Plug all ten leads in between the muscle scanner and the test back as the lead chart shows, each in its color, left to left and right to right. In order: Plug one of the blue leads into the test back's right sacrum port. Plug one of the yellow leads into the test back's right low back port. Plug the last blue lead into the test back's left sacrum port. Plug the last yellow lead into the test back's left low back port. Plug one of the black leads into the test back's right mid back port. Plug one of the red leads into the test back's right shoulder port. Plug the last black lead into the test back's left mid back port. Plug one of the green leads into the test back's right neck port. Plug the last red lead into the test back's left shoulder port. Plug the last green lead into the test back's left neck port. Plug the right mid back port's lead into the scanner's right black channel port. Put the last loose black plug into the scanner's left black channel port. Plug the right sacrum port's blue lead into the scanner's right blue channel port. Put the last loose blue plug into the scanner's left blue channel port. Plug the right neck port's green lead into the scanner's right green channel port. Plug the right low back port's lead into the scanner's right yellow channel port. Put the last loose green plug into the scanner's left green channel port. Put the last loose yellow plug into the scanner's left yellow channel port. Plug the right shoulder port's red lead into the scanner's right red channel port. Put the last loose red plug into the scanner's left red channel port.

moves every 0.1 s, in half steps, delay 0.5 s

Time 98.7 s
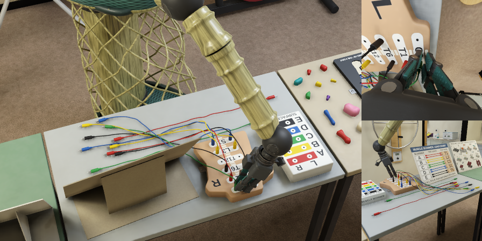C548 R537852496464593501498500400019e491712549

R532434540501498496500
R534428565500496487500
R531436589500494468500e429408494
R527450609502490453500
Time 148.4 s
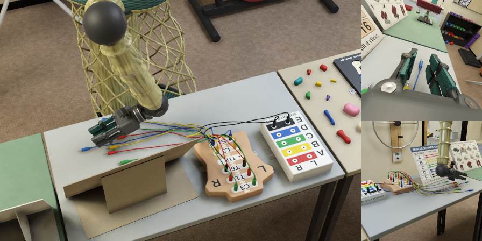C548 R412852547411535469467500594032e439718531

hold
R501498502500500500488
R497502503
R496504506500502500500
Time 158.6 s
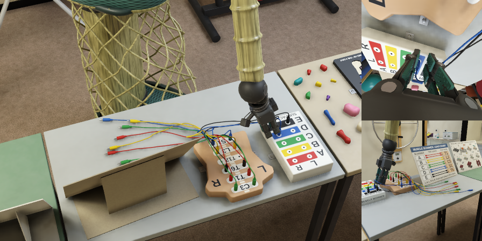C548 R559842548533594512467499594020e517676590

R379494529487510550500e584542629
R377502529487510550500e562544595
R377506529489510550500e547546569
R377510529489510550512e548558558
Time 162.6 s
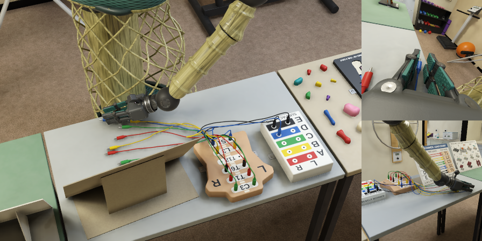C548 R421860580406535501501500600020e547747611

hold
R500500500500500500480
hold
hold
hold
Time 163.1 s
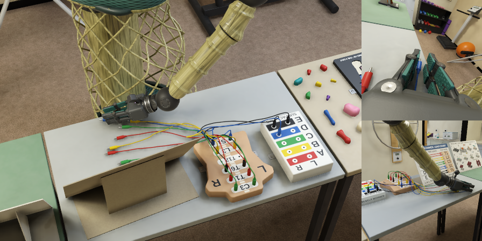C548 R421860580406535501501500600020e547747611

hold
Re496492489
Re489486474
Re486478463
Re486478464
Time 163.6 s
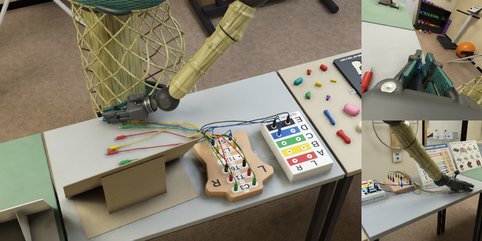C548 R421860580406535501501500600011e547747611

Re483478461
Re480478458
Re481478460
Re481480460
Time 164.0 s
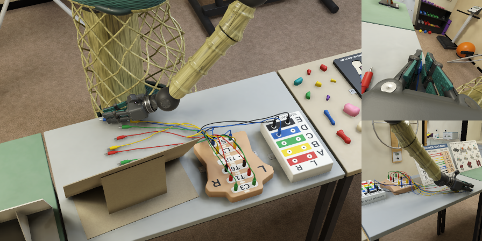C548 R421860580406535501501500600011e545744607

Re479480461
hold
R498500501
hold
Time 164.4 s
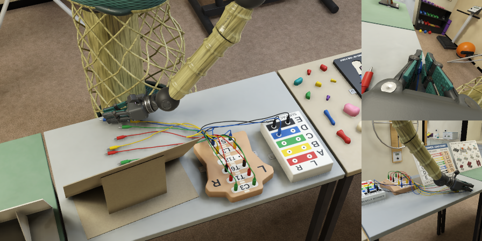C548 R421860580406535501501500600011e541740598

hold
hold
hold
hold
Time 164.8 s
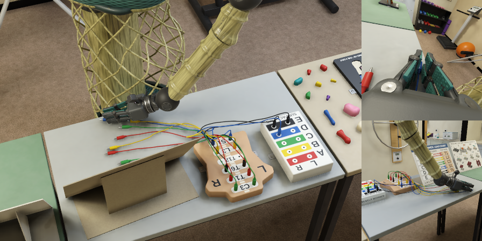C548 R421860580406535501501500600011e538737594

hold
hold
hold
hold
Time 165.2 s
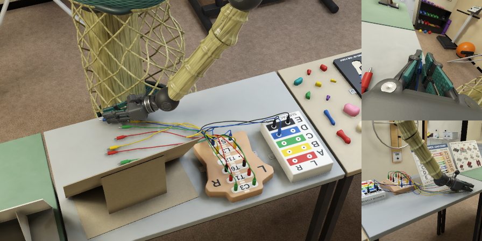C548 R421860580406535501501500600011e538737594

hold
R499500503
R503488501
R506464500e452426429
R523442499499502498500e379356348
R544430494500508494500e310330315
R569426492498520488500e256330316
R595428495497536478500e267342365
R618434495494550468500e288354409
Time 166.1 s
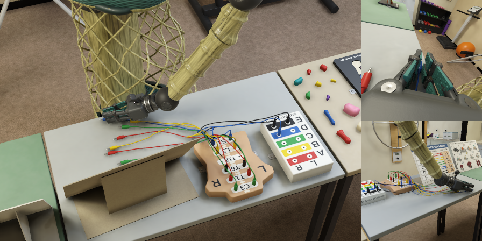C548 R422858581406535501501500600011e535730588

R625446495493560465500e318386443
R616464496489560466500e362424469
R616476494486556469500e391446483
R618478495482556470500e411454491
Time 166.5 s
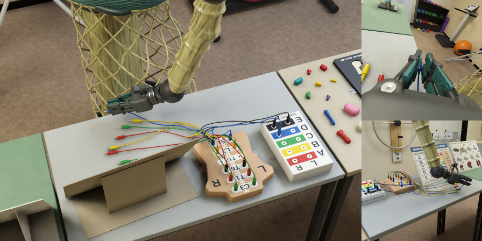C548 R430845580409540508509501600011e498699558

R618480495478556471500e427462496
R618484494476556472500
R619486491473556475500
R619488491470556478500
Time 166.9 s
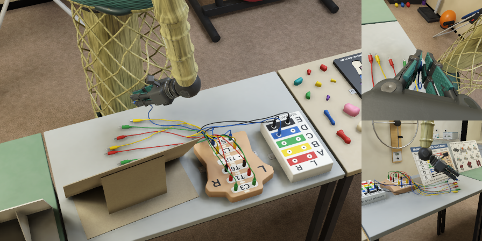C548 R457835578432563537549502587011e467679550

R619488491469556483500
R619490491468556485500
R620490488465556488500e574458560
R620492487463556491500e593460573
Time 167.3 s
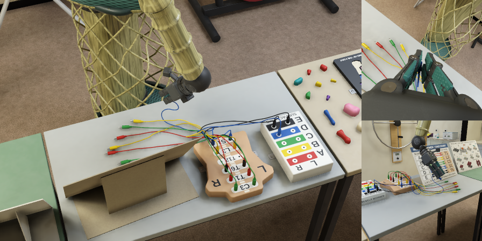C548 R482831576464581546580501560011e456671551

R617492485463556495500e604466582
R615494484462556500500e616476593
R613496485463554503500e627486606
R611496481466554507500e630500618
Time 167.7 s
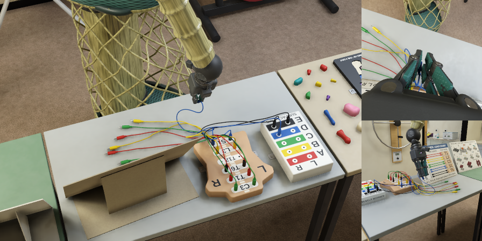C548 R508829574491593534597502522011e468663561

R613498478468554510500e629516618
R612500476467554515500e622534610
R613504472468554519500e622554610
R614510469471552520500e617576601
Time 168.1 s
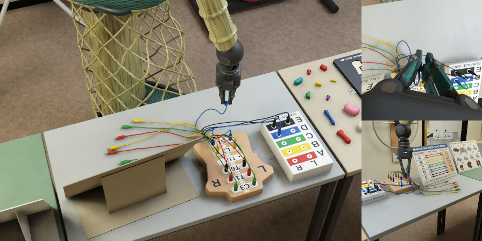C548 R533828571501600509598501480011e492658580

R619518470478540518500e595592560
R613528474485526511500e571596523
R593544481491512505500
R566554489
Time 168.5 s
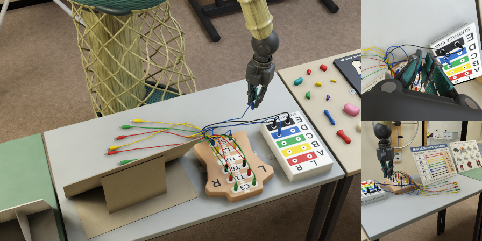C548 R557827565489599487582501443011e518665603

R539550498499500498500
R518540503
R504522501
R500506500
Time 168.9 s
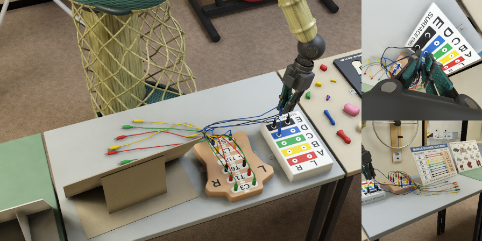C548 R579831560474594479564501423011e532680610

hold
hold
hold
R500502500
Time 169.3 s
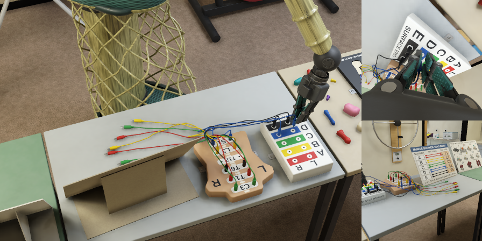C548 R589842559473594478563500422011e539694610

R500506500501500502500
R500510500
R500512500
R498510501
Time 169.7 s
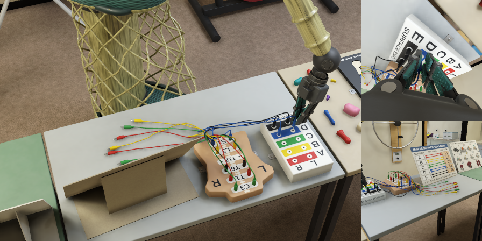C548 R589842559473594478563500422011e538694610

R498508501
R500510500
R501512502
R501514502
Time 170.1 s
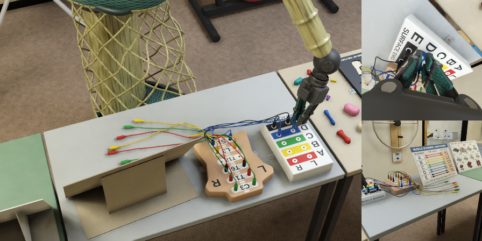C548 R589845558472594478563501422011e539696610

R500514500
R500514500500500500500
R498516501
R498518501
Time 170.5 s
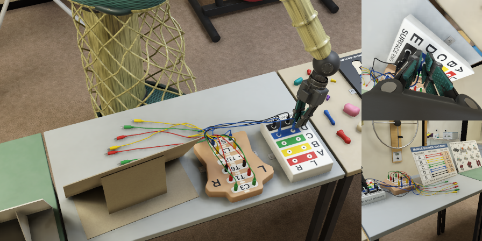C548 R589846558472594478563500422011e540698610

R500520500e499512490
R500500500500500500500
hold
hold
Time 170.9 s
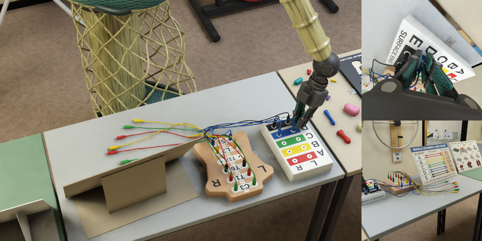C548 R589848558472593477563500422011e541700610

hold
hold
hold
R500500500502500499514
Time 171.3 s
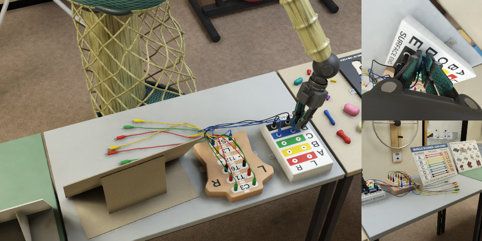C548 R589849558472593477563500422011e540700610

R500500500502500499509
hold
hold
hold
R502484506
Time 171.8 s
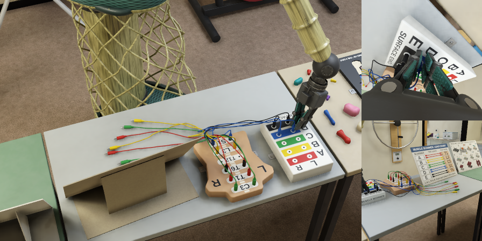C548 R589849558472593478563501422011e540700610

R504462511
R495434516
R476416518
R454406515503490495500
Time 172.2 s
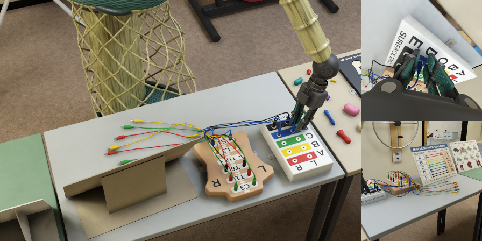C548 R589849558472593478563501422020e540700609

R433408513510478491500
R419420509517466486500e402378450
R413438505524456482500
R411454504530450482500e369416399
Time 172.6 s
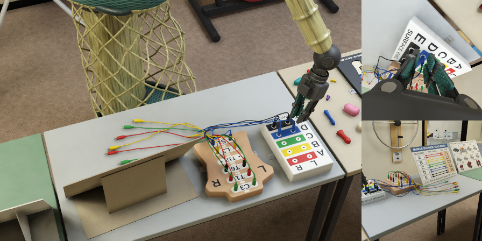C548 R587836561472594478563500422020e537688613

R408466507531448486500e369440401
R406476507532448488500e371460399
R404482508534448489500e369480395
R401490505535448493500e375498400
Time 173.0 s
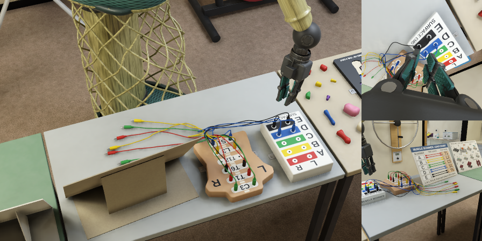C548 R571818563488598483580500440020e517662605

R398498502535448497500e389512410
R400502503536448501500e396528412
R401506507535448505512e398544411
R400512503534448508500e410554418
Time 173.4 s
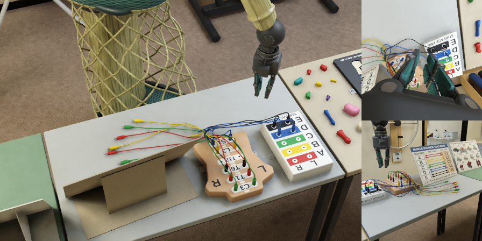C548 R551812565501600505597500476020e489652584

R398516502535448510500e432554432
R400520503534448514500e459554446
R401522505531448517500e483552459
R403526504530448520500e505548469
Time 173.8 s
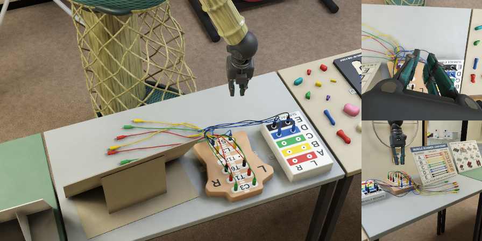C548 R529812566495595529599501515026e465657565

R403530504526448523500e526548477
R402536502526448527500
R404540502522448529500
R408544502518448530500
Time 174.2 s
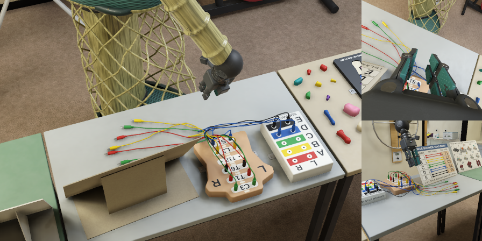C548 R507816566473585546586500552032e454668553

R411546504517448532500e590556507
R415550502513448534500e600564512
R416556500509446535500e612572521
R416564502506452532500e608582522
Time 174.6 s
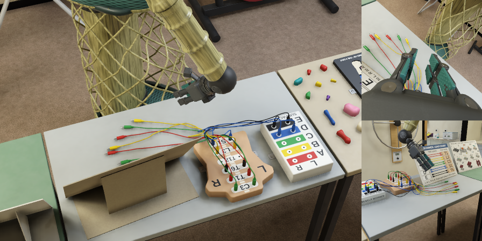C548 R486823567441568544560500580032e462677549

R415572504504460526500e595592520
R422572504501474516500e564588509
R432568505500488506500e528576495
R449556504e507556489
